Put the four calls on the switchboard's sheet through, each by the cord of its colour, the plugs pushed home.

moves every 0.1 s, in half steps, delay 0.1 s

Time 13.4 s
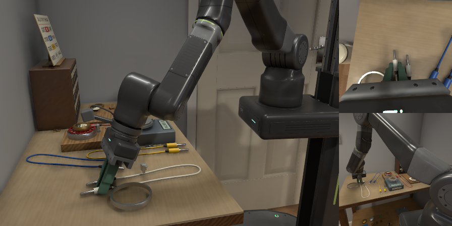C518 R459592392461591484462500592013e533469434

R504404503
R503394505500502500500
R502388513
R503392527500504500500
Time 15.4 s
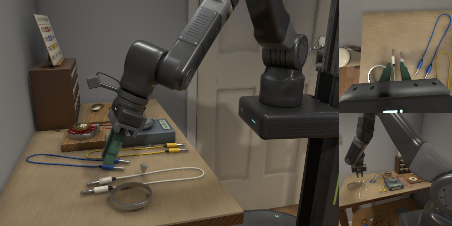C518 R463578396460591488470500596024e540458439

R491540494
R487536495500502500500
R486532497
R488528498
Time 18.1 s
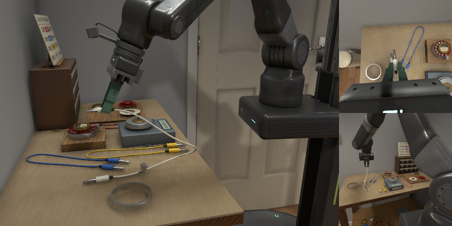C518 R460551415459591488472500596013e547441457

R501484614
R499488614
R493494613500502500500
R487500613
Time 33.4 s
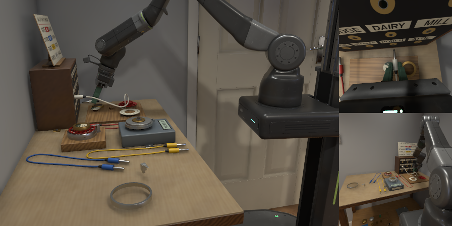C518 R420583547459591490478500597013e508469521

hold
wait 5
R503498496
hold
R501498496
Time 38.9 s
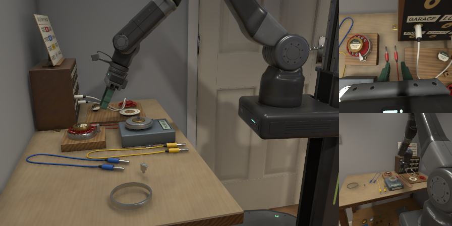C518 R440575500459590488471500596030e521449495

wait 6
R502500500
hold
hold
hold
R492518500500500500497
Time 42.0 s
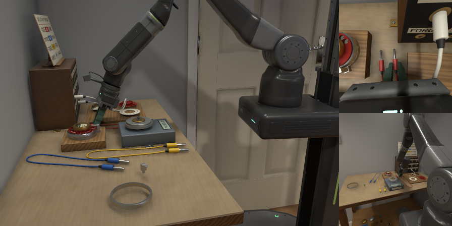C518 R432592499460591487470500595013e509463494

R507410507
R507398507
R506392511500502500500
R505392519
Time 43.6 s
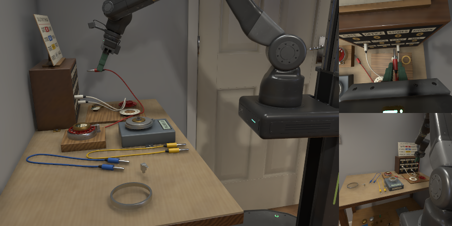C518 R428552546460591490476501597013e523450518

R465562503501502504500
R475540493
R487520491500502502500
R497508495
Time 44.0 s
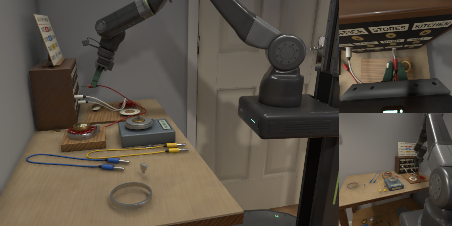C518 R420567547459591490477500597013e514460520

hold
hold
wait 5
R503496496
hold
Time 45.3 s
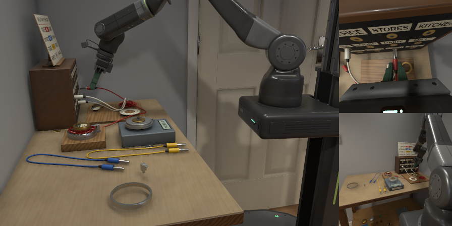C518 R419568546459591490478500597013e513461519

R487500495500502498500
R489498496
R487498493
R485498493
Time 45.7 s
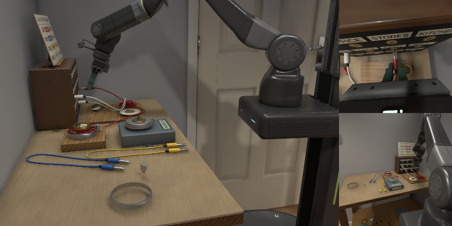C518 R416568546460591491478500598013e511463519

R479498494
R477498494
R473498493
R471498492
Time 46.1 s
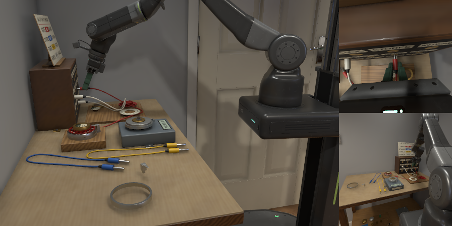C518 R412568544461591491478501598013e509466518

R469498492
R471500492
R477498494501500504500
hold
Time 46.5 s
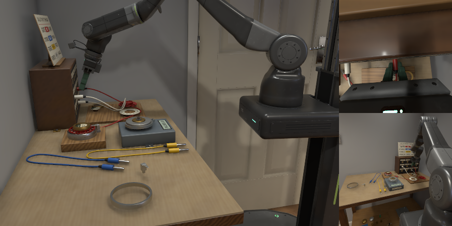C518 R409568544463592491478501598013e507470518

hold
R490498498
R500498500501500506517
R502498500
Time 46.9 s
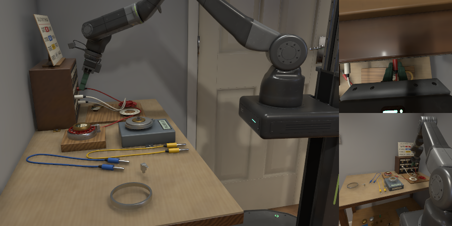C518 R409568544462592491478500598013e507470518

R502498498
hold
hold
hold
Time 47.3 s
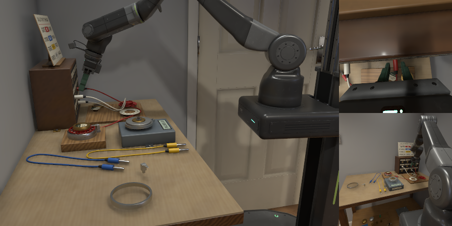C518 R409568544461592491478500598030e507469518

hold
hold
hold
R516472501500498500500
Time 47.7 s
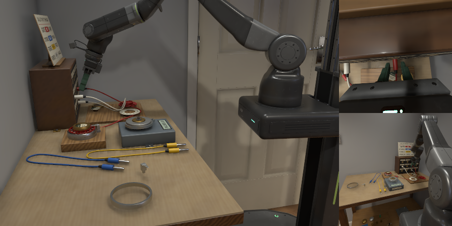C518 R409568544461591491478500598030e508468518

R534448504500494500500
R556436505500482502500
R568448497500470500500
R558466474498462500500
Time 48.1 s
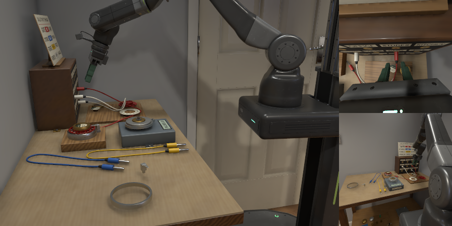C518 R418558545461591488469500595030e514460518

R538484448498460500500
R528494436500462500500
R527496432500462500500
R527496432500460500500
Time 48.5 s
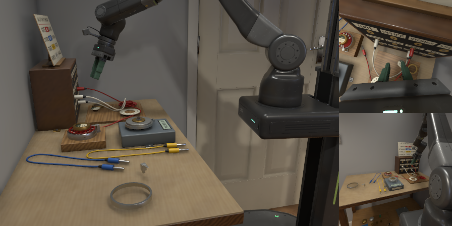C518 R426555534466591477443500582030e519453517

R527496432500460500500
R527496432500462500500
R527496432500462498500
R525496433500462500500
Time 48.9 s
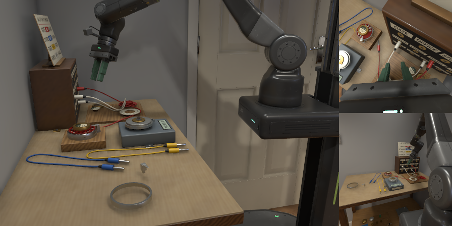C518 R431555520474591468422500562030e521451512

R525498433498460500500
R525500433498460500500
R524500435500462500500
R522500435500462500500
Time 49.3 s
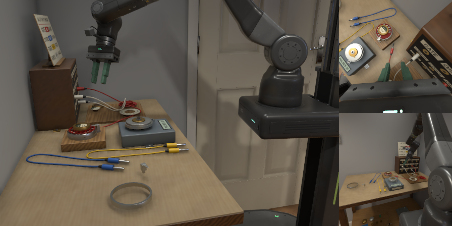C518 R436555505485591461407500537030e521450507

R522502435500462500500
R521504435500462500500
R521504435500462500500
R518504436498460500500
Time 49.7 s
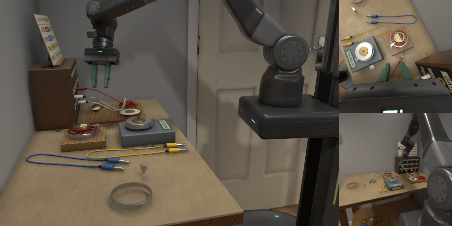C518 R440555491496591459400500509030e520451501

R516504436498460500500
R514506436500462500500
R514508436500462500500
R514508436500462500500
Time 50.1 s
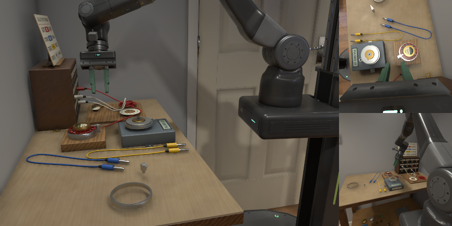C518 R444557477509591460402500479030e518453494

R512510437500462500500
R510512437498462500500
R510512439498462500500
R510512439500462500500
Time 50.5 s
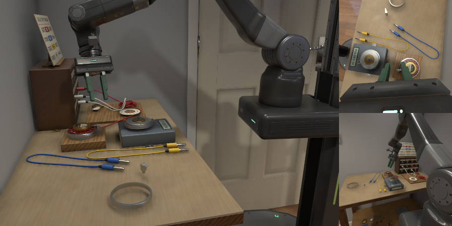C518 R446559463520591463412500452030e515458486

R510510437500462500500
R510512437500462500500
R508512438500462500500
R507512440498462500500
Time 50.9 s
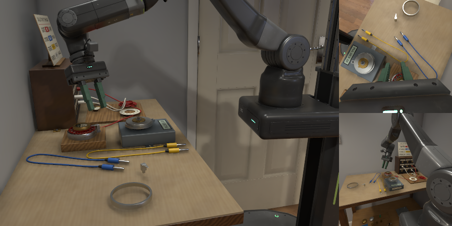C518 R447562450530591471430501429030e512464476

R507512440498460500500
R508516438500460500500
R508522434500462500500
R509536430500464500500
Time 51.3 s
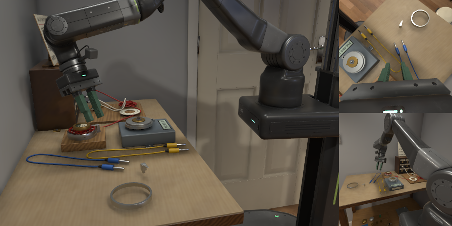C518 R448566436538591481454501411030e510472466

R507546430498466500500
R507542442498474500500
R505532460500482500500
R504516480500490500500
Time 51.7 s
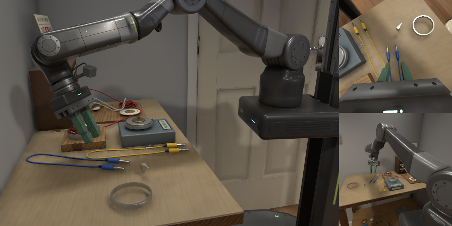C518 R449575422542590490476501403030e508487453

R501506492
hold
hold
hold
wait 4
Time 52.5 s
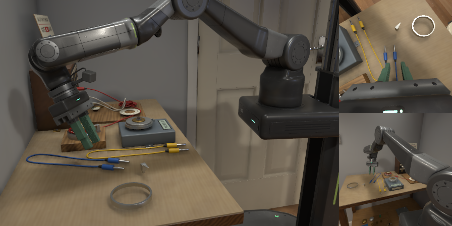C518 R449576420542590491477501403030e508488452

R503498507
hold
R501498504
hold
hold
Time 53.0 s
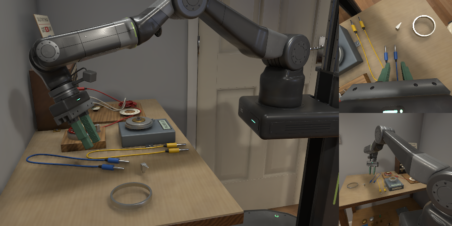C518 R450576421542590491477501403030e508488452

R514520499500500502500
R527544495499500504500
R532552494
R529546495
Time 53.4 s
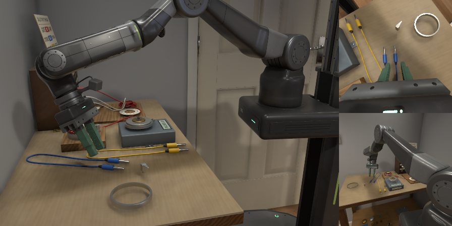C518 R453583420541591491477500403030e508487452

R523542496
R519534497500500502500
R510520500
R504504501
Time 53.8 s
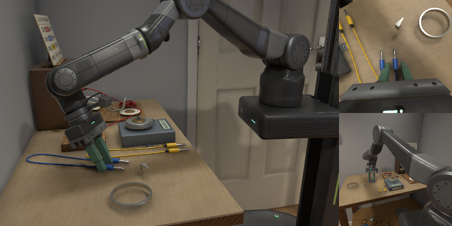C518 R457591419540591491477500403030e509488450

hold
R502498502500500500470
hold
hold
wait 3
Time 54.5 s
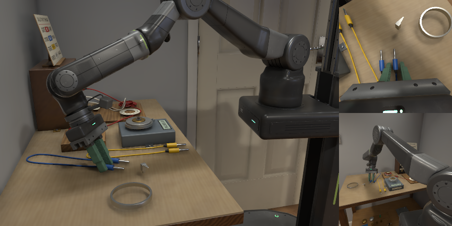C518 R457592419540591491477500403014e509488449

hold
hold
R502466500498504500500
R502434500498508500500
R502406502500512500500
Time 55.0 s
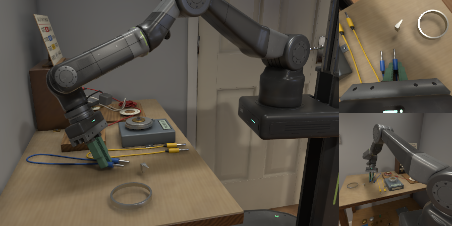C518 R457587419540591489475499403013e510487450

R503396507500518500500
R501394518500524500500
R500404531500532500500
R498428540500536498500
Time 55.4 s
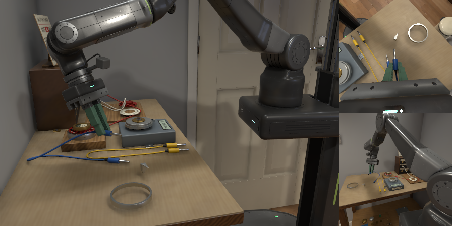C518 R457566421537591483461499408013e515472455

R499452549500538498500
R499468551498538500500
R498472553500538500500
R498472555500538500500
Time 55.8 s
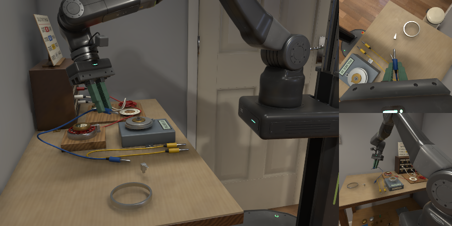C518 R457556431532591473436499423013e519461465

R496474554500538500500
R496474554500538500500
R498474555500538500500
R498472555500538500500
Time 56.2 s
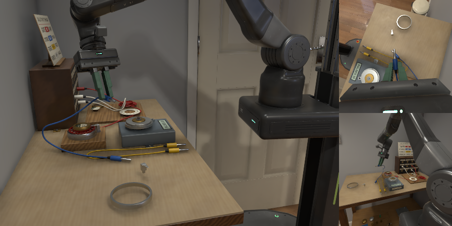C518 R456551442523591465417500444013e523453474

R495474556500540500500
R495476556500540500500
R493478558500538500500
R493480560500538500500
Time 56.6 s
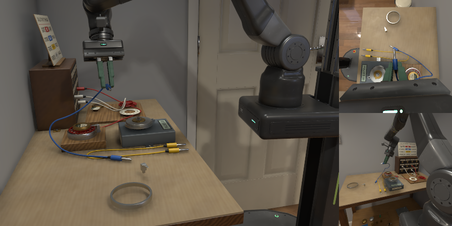C518 R455546454512591460404500471013e528446482

R491484559500538500500
R490486561500538500500
R488490563500538500500
R486492564500538500500
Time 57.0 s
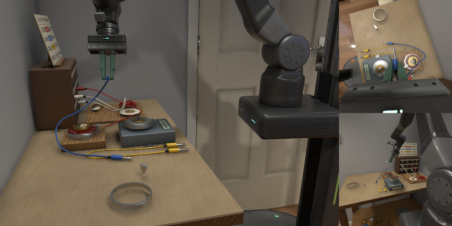C518 R452543469498591458400500503013e532440491

R485494566500538500500
R485498568500540500500
R483500570500540500500
R481504570502538500500
